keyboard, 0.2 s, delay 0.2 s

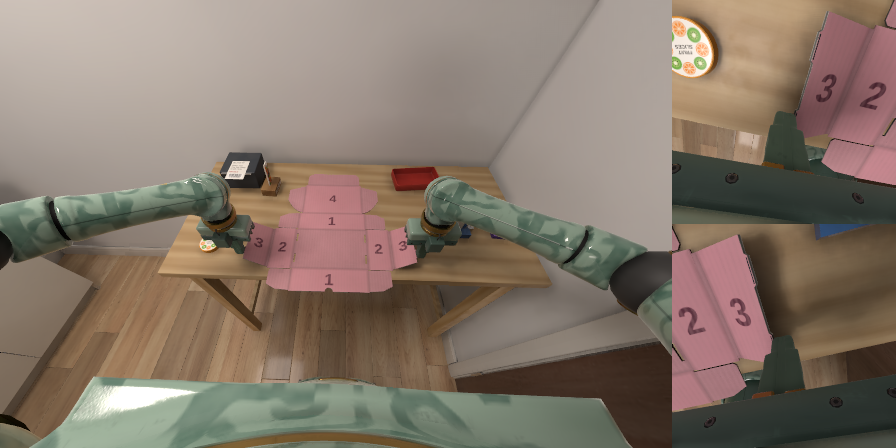R 225 539 310, 3 100 -1, 100 -4 -3, 0. L -259 539 324, -2 100 0, 100 2 -3, 0. Base. Head 2 53. Camera 1410, 0 80 60, 100 0 0

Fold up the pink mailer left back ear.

R> a5 r3 L> d5 r3
